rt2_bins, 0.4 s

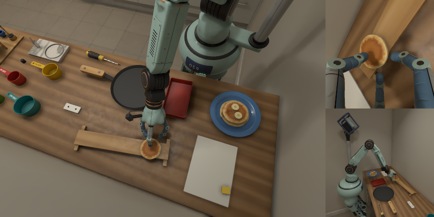R 544 -8 56, 55 19 -81, -76 -26 -59, 52, tips 0 -34 147, 29 17 147, -29 17 146. Base. Camera 656 128 723, -33 -22 -92, -48 88 -4

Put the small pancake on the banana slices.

0 131 129 109 128 128 128 162 128 128 128 128 128 128 128 128 128 128 128 128
